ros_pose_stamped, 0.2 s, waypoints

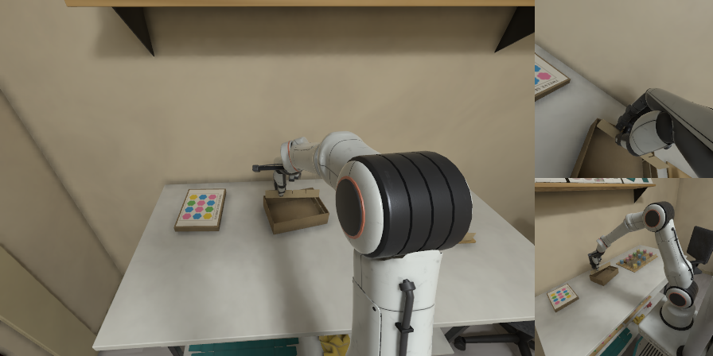R 729 66 111, 6 0 -100, 100 0 6, 0, tips 21 58 176, 33 77 178, 9 76 177, -14 60 80, -31 59 72. Base. Camera 29 152 699, 80 -4 -60, -5 -100 0
pose: {position: {x: 0.7287, y: 0.0655, z: 0.1109}, orientation: {x: 0.707, y: 0.707, z: 0.024, w: 0.022}}
gripper: {position: 0.0000}
thumb: {thumb_x: 0.0215, thumb_y: 0.0577, thumb_z: 0.1762}
index: {index_x: 0.0331, index_y: 0.0772, index_z: 0.1780}
middle: {middle_x: 0.0093, middle_y: 0.0763, middle_z: 0.1774}
ring: {ring_x: -0.0141, ring_y: 0.0602, ring_z: 0.0799}
little: {little_x: -0.0310, little_y: 0.0594, little_z: 0.0723}
base: {forward: 0.0000, left: 0.0000, turn_left: 0.000}

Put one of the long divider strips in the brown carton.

pose: {position: {x: 0.7288, y: 0.0635, z: 0.1078}, orientation: {x: 0.694, y: 0.719, z: 0.030, w: 0.021}}
thumb: {thumb_x: 0.0224, thumb_y: 0.0657, thumb_z: 0.1736}
index: {index_x: 0.0322, index_y: 0.0730, index_z: 0.1766}
middle: {middle_x: 0.0088, middle_y: 0.0729, middle_z: 0.1759}
ring: {ring_x: -0.0143, ring_y: 0.0606, ring_z: 0.0798}
little: {little_x: -0.0304, little_y: 0.0593, little_z: 0.0721}
base: {forward: -0.0002, left: -0.0002, turn_left: 0.000}
